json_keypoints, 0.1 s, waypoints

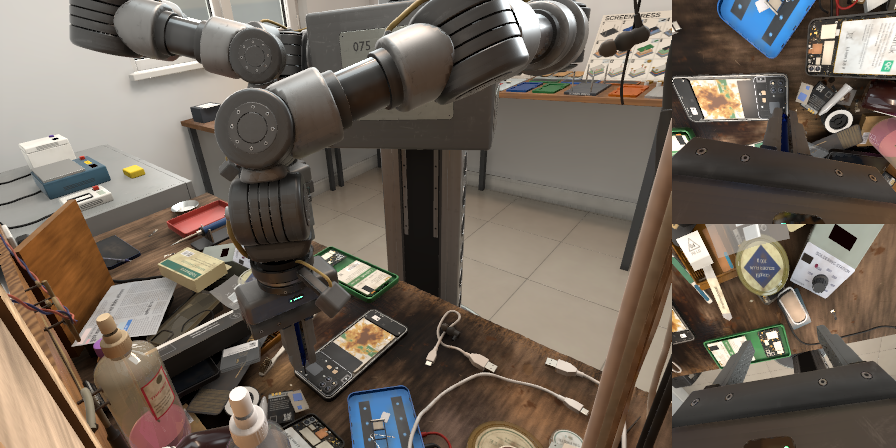R 369 -140 92, 0 0 -100, -41 -91 0, 88. L 600 -9 44, 1 0 -100, 78 -62 0, 8. Base. Camera 912 215 425, -80 -39 -47, -38 92 -11
{"right": {"points": [369.3, -140.0, 212.4, 391.4, -90.4, 92.5, 347.4, -189.2, 92.3]}, "left": {"points": [599.3, -8.9, 163.7, 611.1, -17.5, 43.7, 589.0, 0.1, 43.6]}, "base": [0.0, 0.0, 0.000]}

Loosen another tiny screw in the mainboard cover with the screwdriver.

{"right": {"points": [370.9, -139.5, 212.3, 392.1, -89.6, 92.4, 349.4, -189.0, 92.2]}, "left": {"points": [600.8, -8.9, 159.4, 610.1, -9.5, 39.3, 590.1, -7.2, 39.5]}, "base": [0.1, 0.0, 0.001]}
